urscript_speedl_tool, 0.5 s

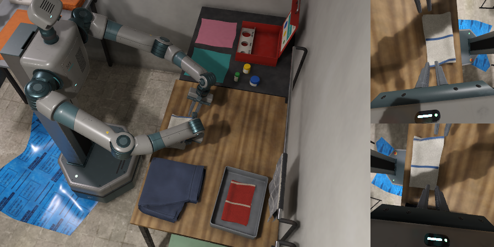R -38 1564 899, -21 94 26, 94 27 -21, 18. L 3 1564 1074, -30 94 -14, -94 -27 21, 18. Base. Camera 2436, -2 84 54, 100 2 0

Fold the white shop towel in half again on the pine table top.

speedl(in_tool([0.004, -0.001, -0.014, -0.06, -0.01, -0.01]), a=5) # right
rq_move(220) # right
speedl(in_tool([0.004, 0.001, -0.015, 0.06, 0.00, 0.01]), a=5) # left
rq_move(220) # left
set_base([0.000, 0.000, 0.000])
